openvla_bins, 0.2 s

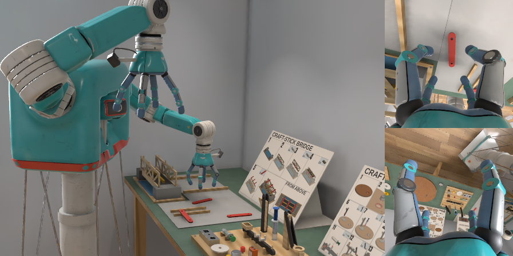R -97 -45 1076, -2 98 18, 13 -18 98, 126, tips 0 -73 123, 72 0 123, 0 72 123, -72 0 123. L 38 217 1907, -3 98 19, 99 6 -14, 76, tips 0 46 123, 43 0 123, 0 -43 123, -43 0 123. Base. Camera 633, 2 -98 -18

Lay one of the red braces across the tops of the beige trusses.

128 128 128 128 128 128 255 128 128 128 128 128 128 128 128 128 128 128 128 130 143 130 128 124 127 154 128 128 128 128 128 128 128 128 128 128 128 128 128 128 128
